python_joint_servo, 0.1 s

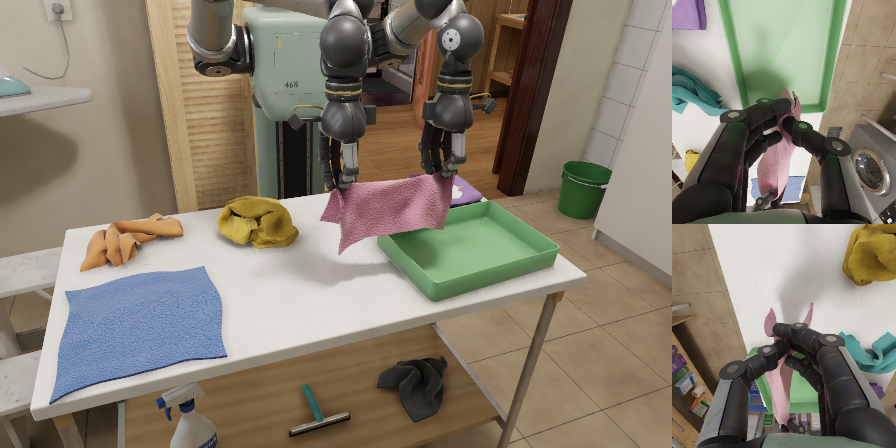R joints 127 7 -125 69 -74 40 -33, 641 -89 1001, 9 0 -100, -100 -1 -9, 1, tips 0 -4 142, 23 -3 141, 0 14 147, -23 6 145. L joints 127 10 -125 69 -74 40 -35, 647 111 1002, 8 -2 -100, 100 1 8, 2, tips 0 6 142, 23 -2 143, 0 -13 147, -23 -8 145. Torso joints 603. Base. Camera 1365 -355 1374, -81 29 -51, 32 95 3
right.servo_j([2.215, 0.119, -2.176, 1.202, -1.286, 0.698, -0.569])
right.gripper.move(0.001)
right.move_thumb(0.000, -0.004, 0.142)
right.move_index(0.023, -0.003, 0.141)
right.move_middle(0.000, 0.014, 0.147)
right.move_ring(-0.023, 0.006, 0.145)
left.servo_j([2.208, 0.167, -2.174, 1.197, -1.299, 0.690, -0.603])
left.gripper.move(0.002)
left.move_thumb(0.000, 0.006, 0.142)
left.move_index(0.023, -0.002, 0.143)
left.move_middle(0.000, -0.013, 0.147)
left.move_ring(-0.023, -0.008, 0.145)
torso.move(0.603)
base.move(0.000, 0.000, 0.000)

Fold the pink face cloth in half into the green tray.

right.servo_j([2.215, 0.124, -2.177, 1.206, -1.287, 0.694, -0.569])
right.gripper.move(0.000)
right.move_thumb(0.000, 0.015, 0.130)
right.move_index(0.023, -0.004, 0.141)
right.move_middle(0.000, -0.005, 0.140)
right.move_ring(-0.023, -0.005, 0.140)
left.servo_j([2.208, 0.165, -2.175, 1.197, -1.302, 0.689, -0.601])
left.gripper.move(0.000)
left.move_thumb(0.000, -0.013, 0.131)
left.move_index(0.023, 0.002, 0.141)
left.move_middle(0.000, 0.003, 0.140)
left.move_ring(-0.023, 0.002, 0.140)
base.move(-0.003, 0.053, 0.040)
